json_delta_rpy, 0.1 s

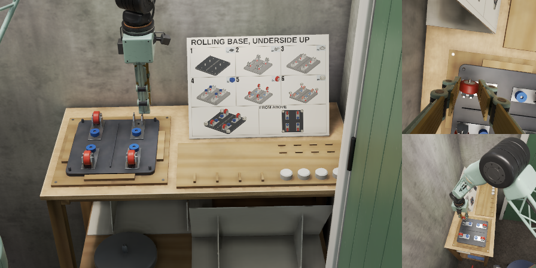R 717 -380 104, 0 0 -100, -100 0 0, 37. Base. Camera -916 -568 1145, 81 1 -58, 0 -100 -2

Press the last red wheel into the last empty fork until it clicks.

{"arm": {"position": {"x": -0.3, "y": 9.9, "z": -1.7}, "rotation": {"roll": 0.1, "pitch": 0.0, "yaw": 0.5}, "grip": 0.16}}
